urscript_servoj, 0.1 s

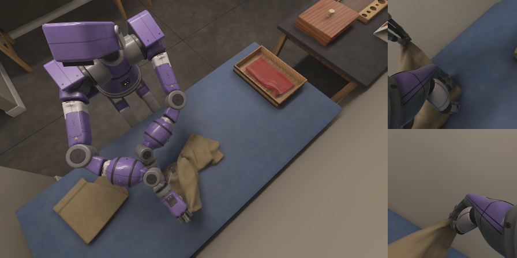R joints 101 32 -86 73 11 -41 79, 763 -156 173, 55 0 -84, 84 0 55, 0, tips 11 49 120, 22 55 125, 3 59 126, -12 50 122. L joints 87 -8 -87 67 24 -69 71, 537 -185 16, 4 -1 -100, -98 21 -4, 37, tips 15 -22 124, 21 -73 125, 4 -73 125, -12 -72 122. Torso joints 431. Base. Camera 779 -103 1059, -31 23 -92, 64 77 -3
servoj([1.7610, 0.5646, -1.5051, 1.2688, 0.1851, -0.7172, 1.3757]) # right
rq_move(255) # right
set_thumb([0.011, 0.049, 0.120]) # right
set_index([0.022, 0.055, 0.125]) # right
set_middle([0.003, 0.059, 0.126]) # right
set_ring([-0.012, 0.050, 0.122]) # right
servoj([1.5148, -0.1321, -1.5199, 1.1646, 0.4141, -1.2033, 1.2467]) # left
rq_move(158) # left
set_thumb([0.015, -0.022, 0.124]) # left
set_index([0.021, -0.073, 0.125]) # left
set_middle([0.004, -0.073, 0.125]) # left
set_ring([-0.012, -0.072, 0.122]) # left
set_torso([0.431])
set_base([0.000, 0.000, 0.0000])

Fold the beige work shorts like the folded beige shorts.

servoj([1.7606, 0.5651, -1.5046, 1.2699, 0.1840, -0.7173, 1.3765]) # right
set_thumb([0.020, 0.075, 0.105]) # right
set_index([0.019, 0.034, 0.115]) # right
set_middle([0.004, 0.046, 0.120]) # right
servoj([1.5138, -0.1368, -1.5182, 1.1530, 0.4162, -1.1985, 1.2425]) # left
rq_move(230) # left
set_thumb([0.017, -0.045, 0.118]) # left
set_index([0.021, -0.060, 0.122]) # left
set_middle([0.004, -0.066, 0.123]) # left
set_ring([-0.012, -0.068, 0.122]) # left
